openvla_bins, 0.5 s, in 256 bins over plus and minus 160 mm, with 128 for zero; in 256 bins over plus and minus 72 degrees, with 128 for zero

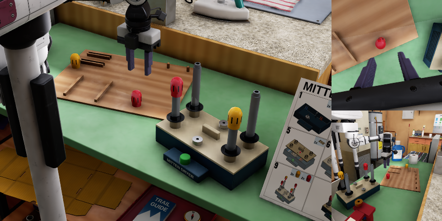R -74 -119 1291, -1 83 56, 86 29 -42, 45. Base. Camera 768, 2 -83 -56

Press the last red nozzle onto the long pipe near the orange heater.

121 148 153 127 128 128 105 128 128 128
